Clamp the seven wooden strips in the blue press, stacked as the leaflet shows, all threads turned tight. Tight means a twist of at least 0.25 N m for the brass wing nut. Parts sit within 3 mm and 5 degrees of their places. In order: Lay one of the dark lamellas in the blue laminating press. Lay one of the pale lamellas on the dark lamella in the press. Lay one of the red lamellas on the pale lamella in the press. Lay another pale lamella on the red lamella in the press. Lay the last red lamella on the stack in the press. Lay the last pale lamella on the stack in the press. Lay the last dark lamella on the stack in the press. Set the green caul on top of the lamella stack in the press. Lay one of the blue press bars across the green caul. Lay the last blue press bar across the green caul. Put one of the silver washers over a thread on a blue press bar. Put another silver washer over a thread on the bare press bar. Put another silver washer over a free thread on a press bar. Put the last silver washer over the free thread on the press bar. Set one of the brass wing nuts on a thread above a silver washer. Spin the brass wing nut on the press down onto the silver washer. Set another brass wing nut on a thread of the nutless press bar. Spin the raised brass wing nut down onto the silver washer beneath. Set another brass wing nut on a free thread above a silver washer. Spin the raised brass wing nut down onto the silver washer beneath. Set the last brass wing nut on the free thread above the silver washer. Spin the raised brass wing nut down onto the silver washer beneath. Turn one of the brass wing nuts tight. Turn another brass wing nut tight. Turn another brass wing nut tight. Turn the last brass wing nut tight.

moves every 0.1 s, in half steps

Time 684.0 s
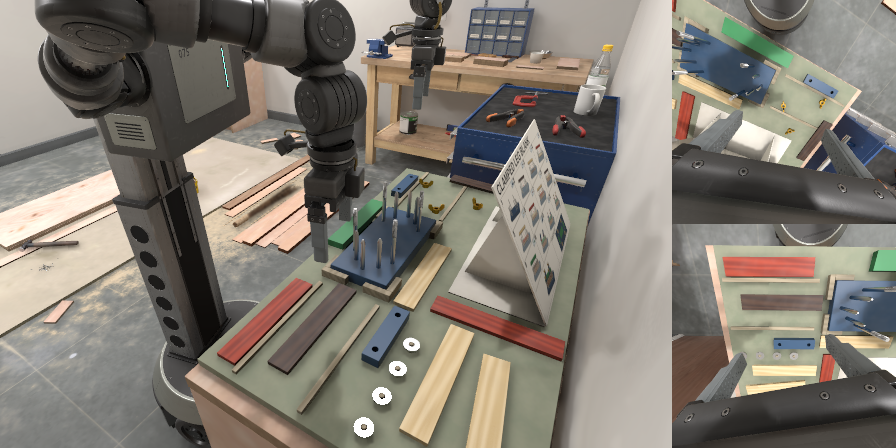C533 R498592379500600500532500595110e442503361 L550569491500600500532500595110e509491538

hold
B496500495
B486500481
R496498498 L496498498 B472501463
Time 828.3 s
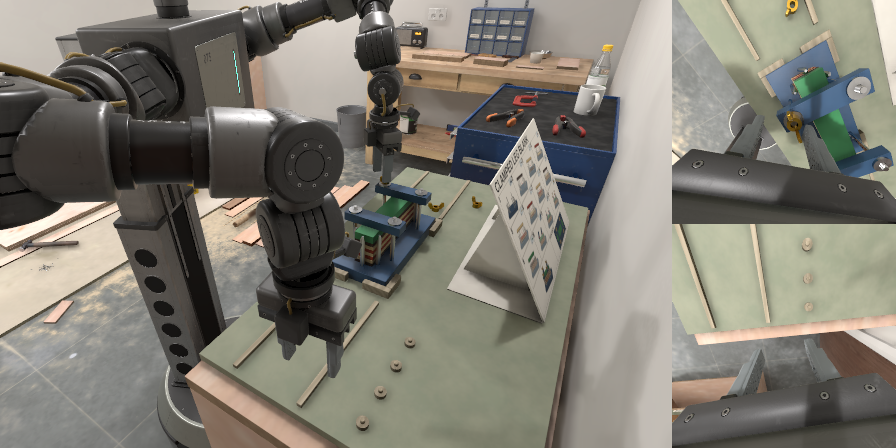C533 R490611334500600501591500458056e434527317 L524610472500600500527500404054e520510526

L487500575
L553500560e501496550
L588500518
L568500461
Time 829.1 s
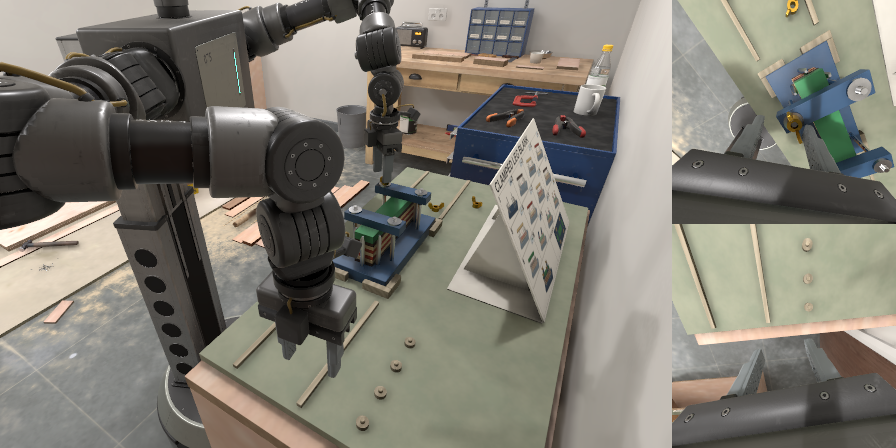C533 R490611334500600501591500458056e434527317 L524610472500600500527500404054e520511527

L470500535
L497500529
hold
hold
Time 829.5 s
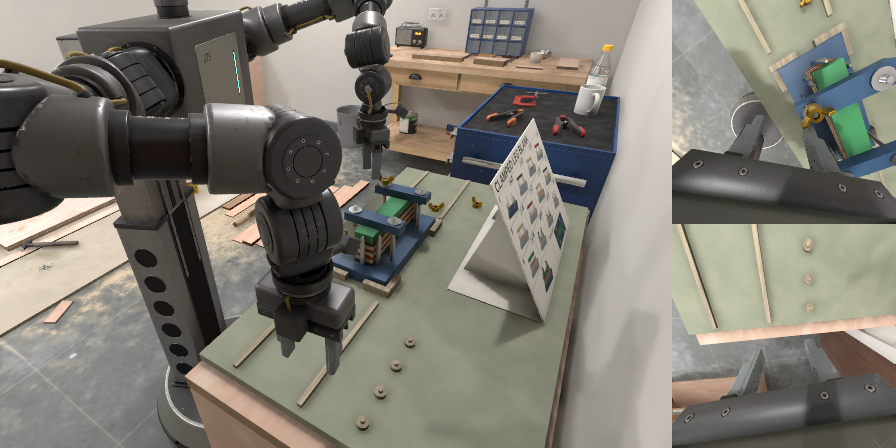C533 R489611335500600500591500457056e434527317 L520610477500600500527499404054e521510531

hold
hold
L504470506e490472503
L510442513500500500478
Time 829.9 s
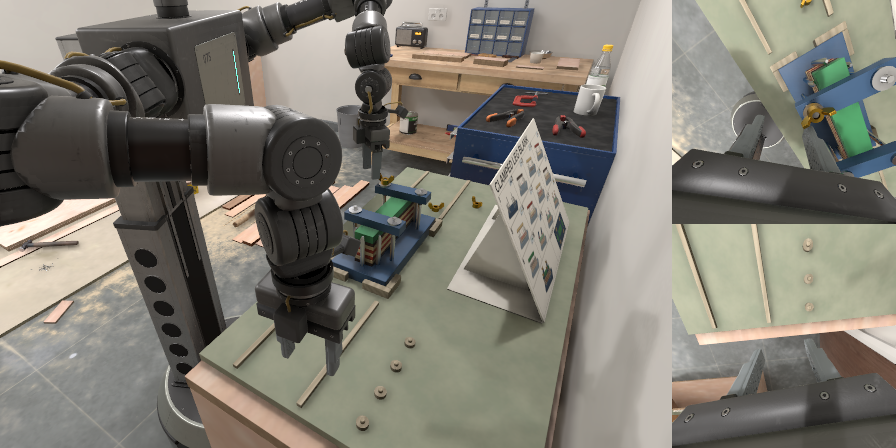C533 R489611335500600500591500458056e434527317 L521609477500600500527500404054e520509531

L534436538
L557456566
L583482592
L589502601
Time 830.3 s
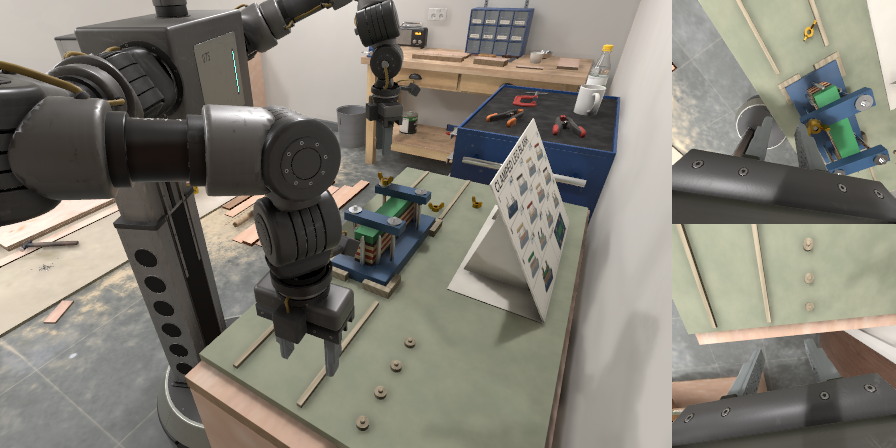C533 R489611335500600501591500458056e434527317 L531599488500600500527500404032e518503543

L572510583e496506552
L548508556
L524502525
hold
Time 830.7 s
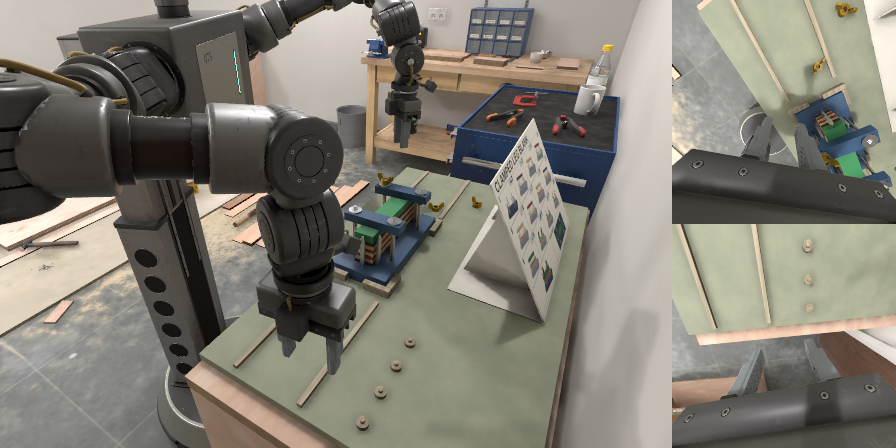C533 R489611335500600500591500458056e434527317 L542601501500600500527500404032e517504552

hold
hold
hold
B500500504
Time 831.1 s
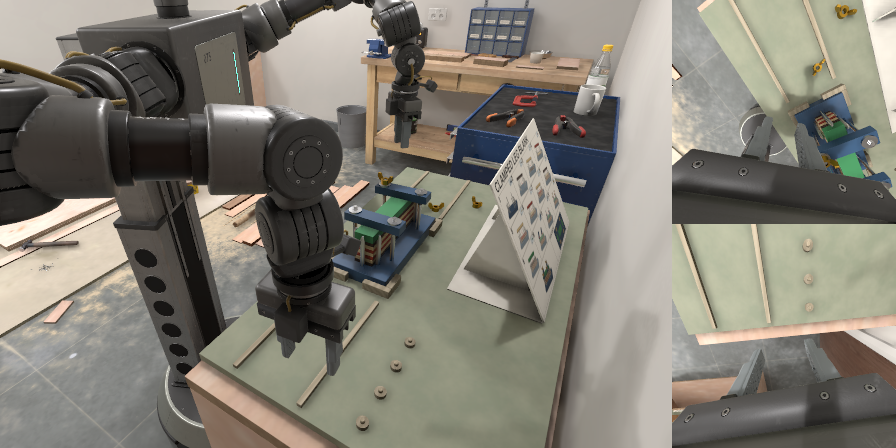C533 R489611335500600500591500458056e434527317 L542601501500600500527500404032e517504551

B500500515
B500500531
R503498503 L500500504 B500500547
R506498507 L501502509 B500500560
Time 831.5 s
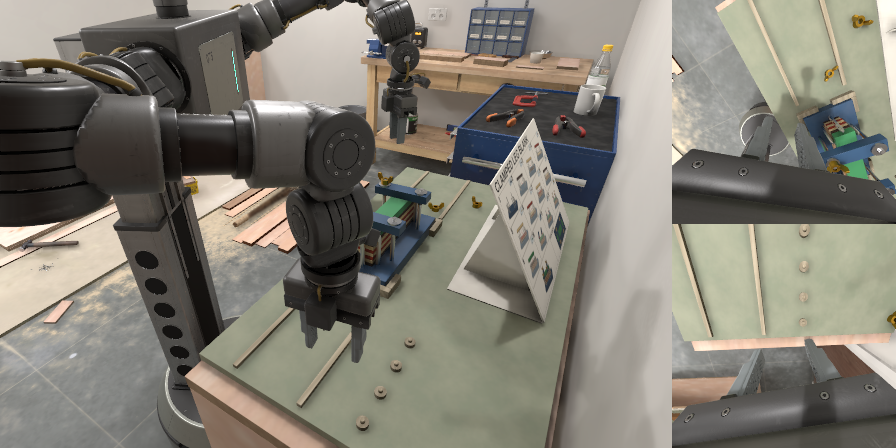C533 R500611341500600501594500465056e446527319 L540601511500600500534500406032e511504560

B500500569
R500498504 B500500573
B500500573
L498498499 B500500568
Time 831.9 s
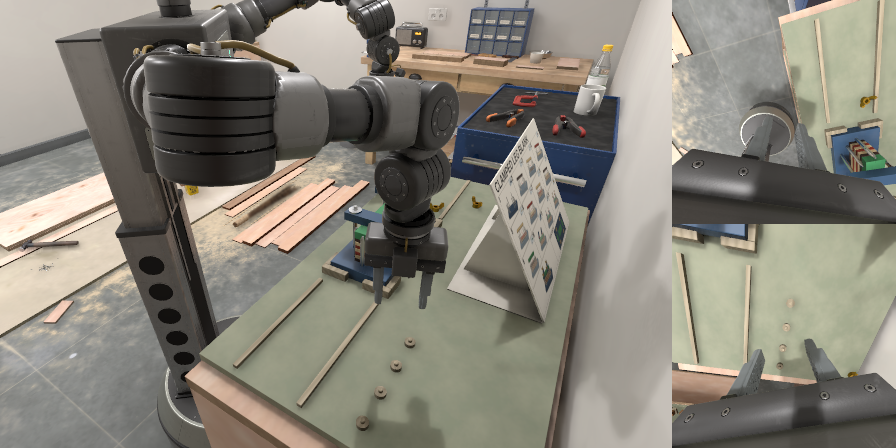C533 R526611365500600500599500485056e478527331 L529601539500600500553500415032e491504580

B500500560
B500500548
R499500497 B500500534
L502500496 B500500517
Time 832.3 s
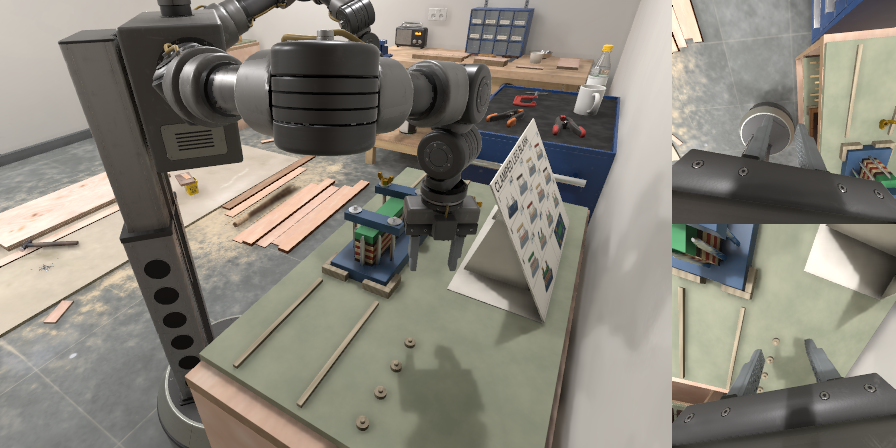C533 R541611384500600500600500499056e498527344 L519601557500600500565500424032e475504592

R498502495
R499502493 L500498494
hold
hold
